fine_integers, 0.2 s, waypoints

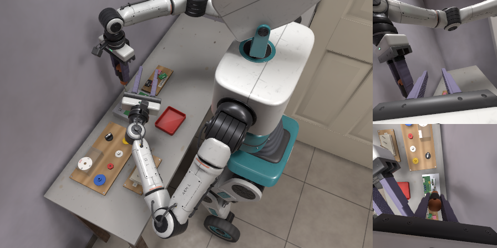R 526 83 988, 5 1 -100, 97 -24 5, 33. L 430 46 1019, 37 -93 5, -91 -37 -20, 46. Base. Camera -59 656 1887, 25 -47 -85, -88 -47 -1
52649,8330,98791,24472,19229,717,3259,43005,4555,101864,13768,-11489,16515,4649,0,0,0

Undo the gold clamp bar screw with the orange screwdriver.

52681,8324,98491,21553,22450,614,43,43046,4566,101834,13758,-11486,16517,4649,-1,-4,0
